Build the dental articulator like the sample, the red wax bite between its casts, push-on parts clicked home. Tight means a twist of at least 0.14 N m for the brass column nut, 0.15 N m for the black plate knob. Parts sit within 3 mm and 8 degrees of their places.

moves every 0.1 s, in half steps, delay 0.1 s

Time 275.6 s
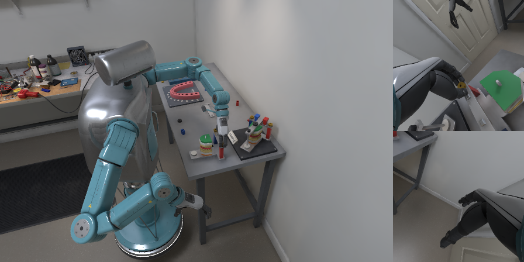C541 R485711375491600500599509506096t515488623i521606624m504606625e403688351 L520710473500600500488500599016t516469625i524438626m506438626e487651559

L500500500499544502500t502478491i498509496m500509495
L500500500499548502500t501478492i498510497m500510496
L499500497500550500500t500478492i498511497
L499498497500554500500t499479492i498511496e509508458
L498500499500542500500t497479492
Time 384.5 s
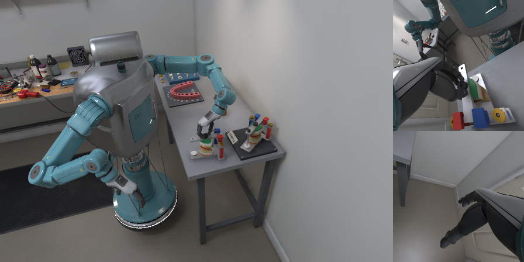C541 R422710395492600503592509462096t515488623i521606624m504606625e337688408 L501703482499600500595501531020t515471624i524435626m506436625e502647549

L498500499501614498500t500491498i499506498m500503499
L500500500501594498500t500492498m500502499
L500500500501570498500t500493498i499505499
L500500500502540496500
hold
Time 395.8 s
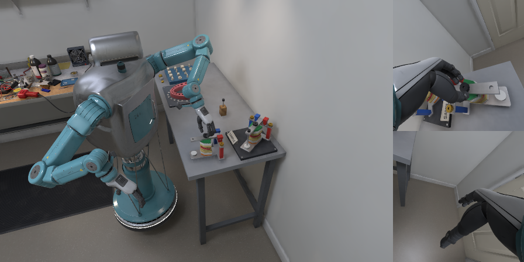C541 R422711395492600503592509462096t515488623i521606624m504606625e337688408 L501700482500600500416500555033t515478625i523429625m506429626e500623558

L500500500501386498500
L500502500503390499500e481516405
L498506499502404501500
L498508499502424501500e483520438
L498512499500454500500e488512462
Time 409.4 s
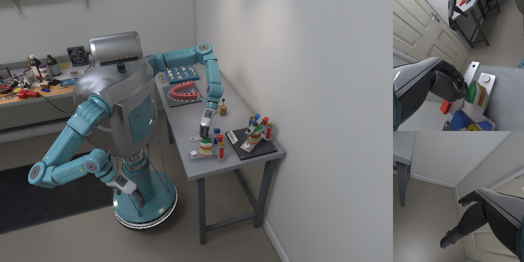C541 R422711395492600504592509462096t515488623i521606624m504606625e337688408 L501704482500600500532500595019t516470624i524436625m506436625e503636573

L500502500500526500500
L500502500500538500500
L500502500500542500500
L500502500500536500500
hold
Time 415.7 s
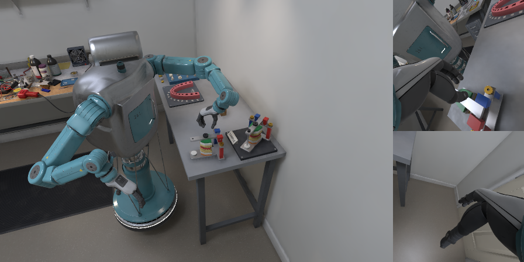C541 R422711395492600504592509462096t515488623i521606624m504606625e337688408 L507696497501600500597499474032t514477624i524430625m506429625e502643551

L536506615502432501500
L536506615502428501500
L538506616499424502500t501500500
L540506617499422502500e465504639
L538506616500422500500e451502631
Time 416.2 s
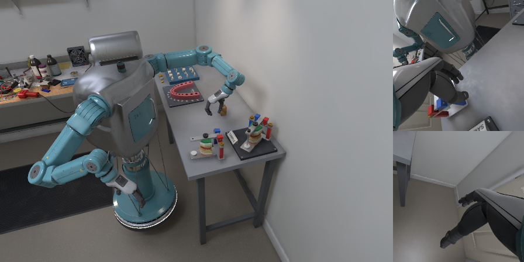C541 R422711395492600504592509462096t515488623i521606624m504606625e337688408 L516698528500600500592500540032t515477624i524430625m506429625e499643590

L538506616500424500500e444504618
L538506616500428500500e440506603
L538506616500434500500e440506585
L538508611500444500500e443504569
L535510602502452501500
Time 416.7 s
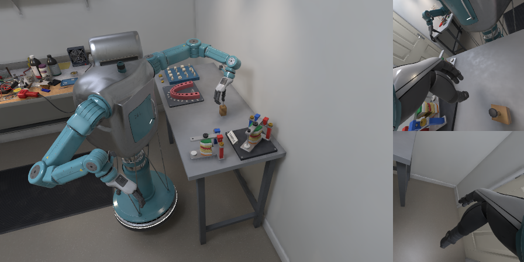C541 R422710395492600503592509462096t515488623i521606624m504606625e337688408 L526700559500600499550501586032t515477624i524430625m506429625e483644616

L527514576502466501500
L516518550501480498500
L507512525501492498500
hold
hold
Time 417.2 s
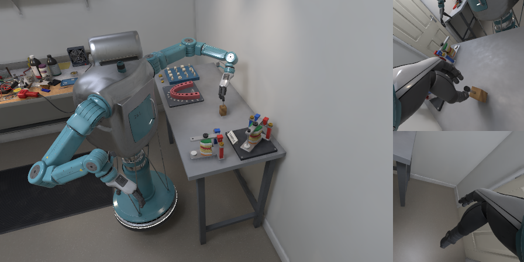C541 R422711395492600504592509462096t515488623i521606624m504606625e337688408 L530703571500600500534500594032t515477624i524430625m506429625e478646621

L501500498
hold
hold
L500514500t500495500i500505500m500505500
L500528500
L500530500t500495500i500505500m500505500
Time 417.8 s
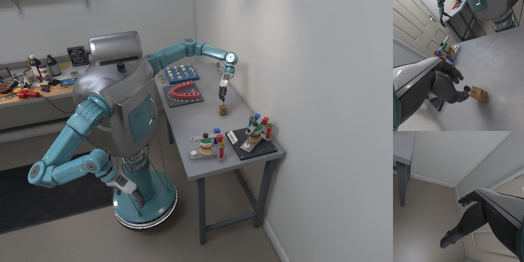C541 R422711395492600504592509462096t515488623i521606624m504606625e337688408 L530704571500600500535500594028t515475624i524432625m506432625e479647621

L500524500t500496500i500505500m500505500
Lt500496500i500505500m500505500
L500504500t500496500i500505500m500505500
Lt500496500i500505500m500505500
Lt500496500i500505500m500505500
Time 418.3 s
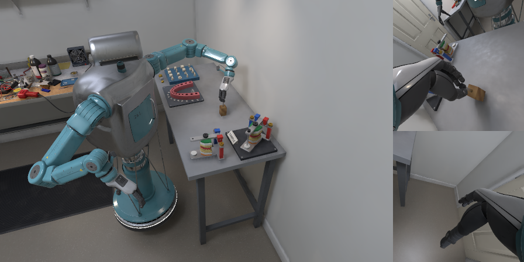C541 R422711395492600504592509462096t515488623i521606624m504606625e337688408 L530708571500600500535500594014t515468624i524440626m506439625e479647620

Lt500496500i500506500m500505500
Lt499500500i500501500m500503500
Lt500495498i499502499m500502499
Lt501489496i498504498m500503497
L500498500t502485495i498506498m499505497
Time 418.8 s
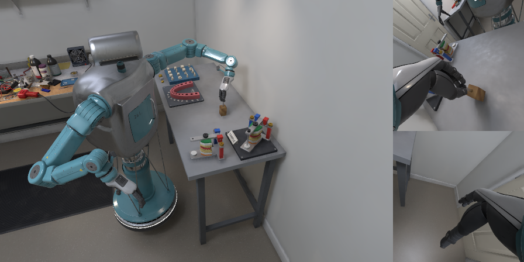C541 R422711395492600504592509462096t515488623i521606624m504606625e337688408 L530708570500600500535500594009t515467624i524443626m507443626e479647620

L500480500t501487496
L500456500i499507497m499506497
L500426500
L496408494500498500500
L482414466500490500500
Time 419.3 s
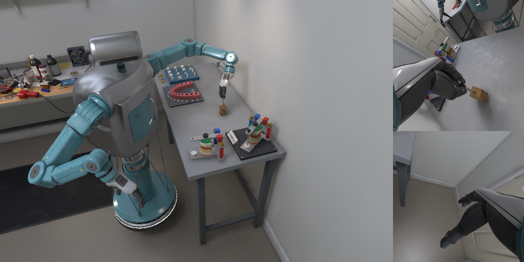C541 R422711395492600504592509462096t515488623i521606624m504606625e337688408 L530697570500600500534500594007t515465624i524443625m506443625e478645621

L467436434500480500500
L454460409499474502500
L448476396499470502500e497490503
L447484393500466500500e503488499
L445486392500462500500e510486491
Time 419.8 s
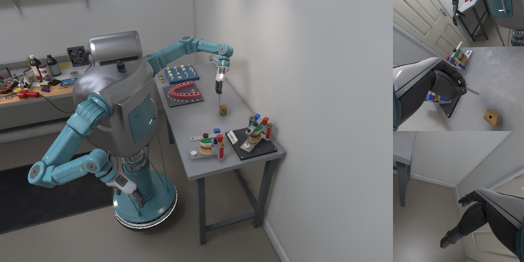C541 R422710395492600503592509462096t515488623i521606624m504606625e337688408 L520684550500600501514499599007t515465624i524443625m506443625e477642622

L445488392497460501500e519484482
L446486391497458501500
L445486392497458501500
L445486392498458499500
L445486392498458499500e552454422
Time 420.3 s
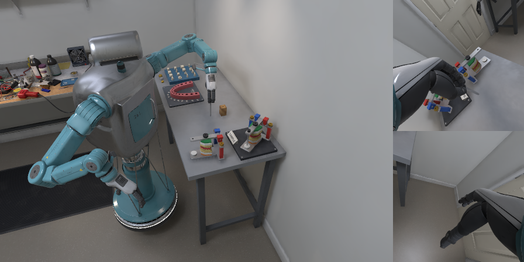C541 R422711395492600503592509462096t515488623i521606624m504606625e337688408 L506681522500600501477499597007t515465624i524443625m506443625e485635613

L446484391497458501500e554446401
L447484393499460502500e550440382
L447486393499464502500
L448488398497468501500
L451490406498474499500
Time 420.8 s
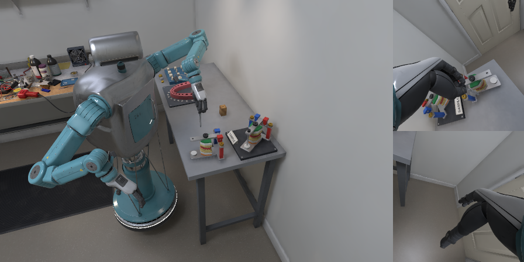C541 R422711395492600503592509462096t515488623i521606624m504606625e337688408 L492677493500600501446499584007t515465624i524443625m506443625e497621581

L463500428498482499500
L477508451497488501500
L488508477
L497504492500498500500m500505498
hold
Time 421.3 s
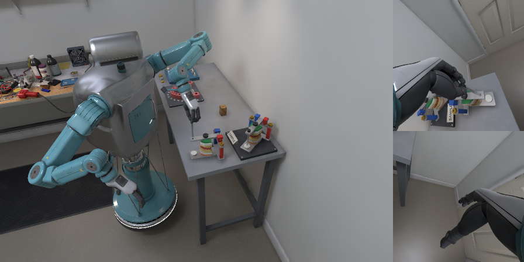C541 R422711395492600503592509462096t515488623i521606624m504606625e337688408 L485677479500600500436500577007t515465624i524443625m506443625e498619565

hold
L501502503
L500504504e498496504
L501508503
L500512500
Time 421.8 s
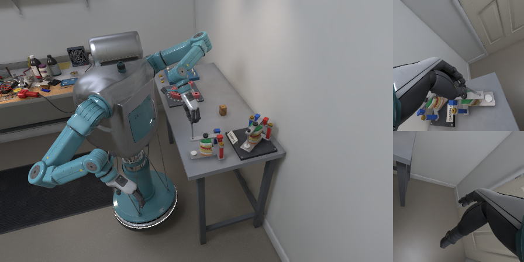C541 R422711395492600503592509462096t515488623i521606624m504606625e337688408 L485678479500600500436500577007t515465624i524443625m506443625e498618565

L500514500
L500510500
hold
hold
hold
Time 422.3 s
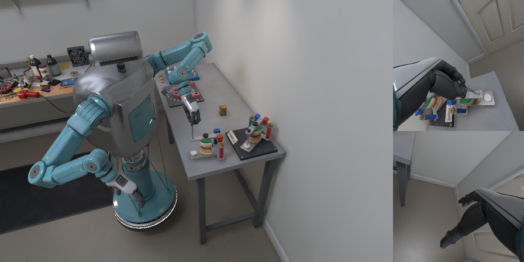C541 R422711395492600504592509462096t515488623i521606624m504606625e337688408 L485680479500600500436500577007t515465624i524443625m506443625e499620565

L500508500
L500516500
L500528500
L500536500
L500542500
L499546497499500497500
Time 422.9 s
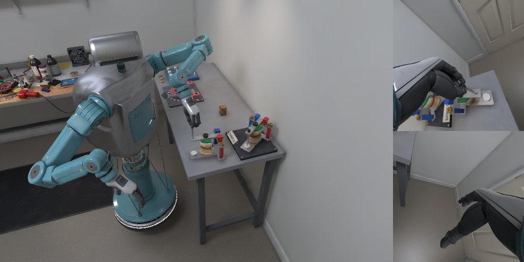C541 R422711395492600504592509462096t515488623i521606624m504606625e337688408 L485687479500600500436500577007t515465624i524443625m506443625e500624563

L499548497e507524488
L502544496e506522490
L501538498e506522492
L501532498e505520493
L501526498e504518495
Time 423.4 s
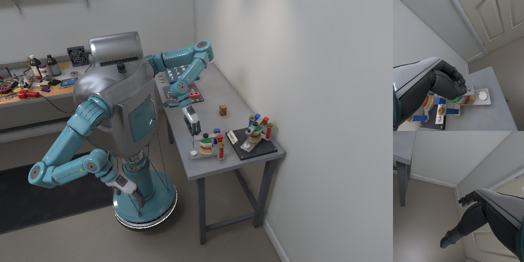C541 R422711395492600504592509462096t515488623i521606624m504606625e337688408 L485698479501600500436501577007t515465624i524443625m506443625e502630560

L500524500e502516494
L500522500e503514497
L500516500e502510496
L500510500e501506498
hold
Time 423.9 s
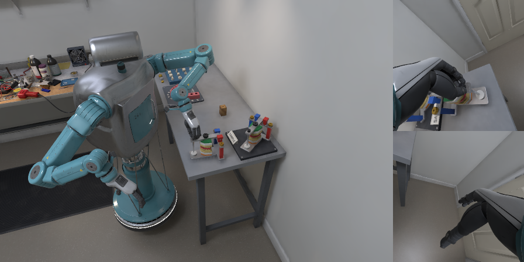C541 R422711395492600504592509462096t515488623i521606624m504606625e337688408 L485704479501600500436501577007t515465624i524443625m506443625e502634559

hold
hold
Lt500494498i499504499m500502499
L500498500t500499500i500500501m500500501
Lt500501500i500499500m500499500
Lt500502500i500498500m500498500
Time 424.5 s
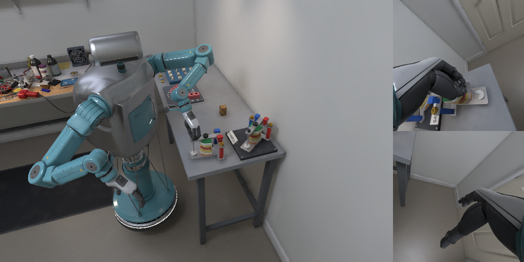C541 R422711395492600504592509462096t515488623i521606624m504606625e337688408 L485704479501600500436501577009t515466624i524442626m506442626e502633559

Lt500502500i500498499m500498499
Lt500502500i500497500m500497500
L500496500t500508500i500491500m500491500
L500488500t500513500i500486500m500486500
L500472500t500517500i500482500m500482500
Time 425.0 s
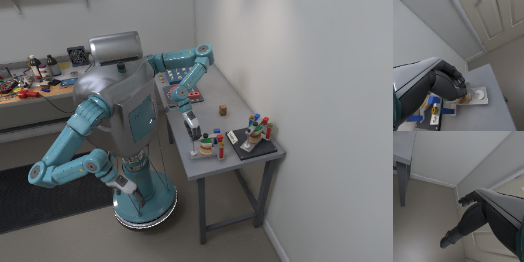C541 R422711395492600504592509462096t515488623i521606624m504606625e337688408 L485703479501600500436501577022t515472624i524436625m506436625e502633560

L500454500t500517500i500483500m500483500
L500430500t500511500
L500414500501500503500e484442517
L500422500
L500442500
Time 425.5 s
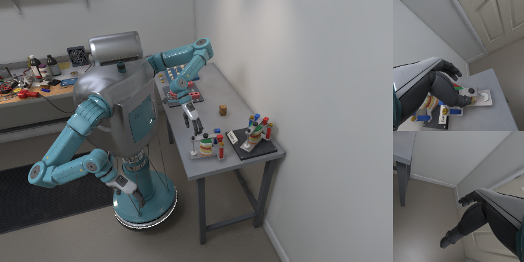C541 R422710395492600503592509462096t515488623i521606624m504606625e337688408 L485687479500600500436500577059t515490624i524416625m506416625e499622563

L503470499
hold
L500500500
hold
hold
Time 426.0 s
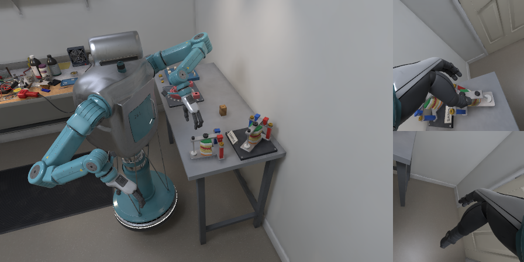C541 R422711395492600504592509462096t515488623i521606624m504606625e337688408 L485681479500600500436500577060t515491624i524416625m506416625e499620564

L500500500
hold
hold
hold
hold
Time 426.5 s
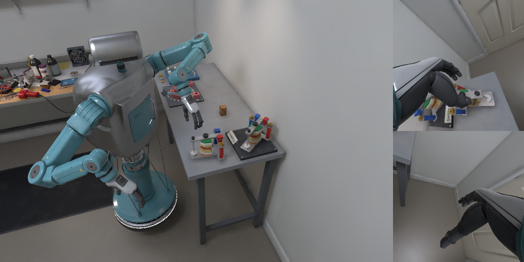C541 R422711395492600504592509462096t515488623i521606624m504606625e337688408 L485681479500600500436500577060t515491624i524416625m506416625e499620564

done
